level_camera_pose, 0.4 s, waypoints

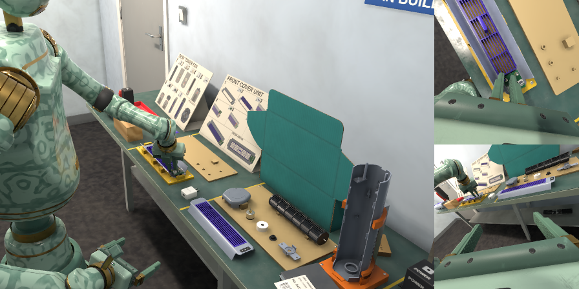R -191 739 839, 47 25 85, 83 20 -52, 110. L -152 770 1357, 7 91 40, 99 0 -17, 12. Base. Camera 814, 1 44 90, 100 -2 0
R452685460547525585583520448110 L462693589507591540599500483012 B500500500

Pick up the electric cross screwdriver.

L462689589507591540599499483012
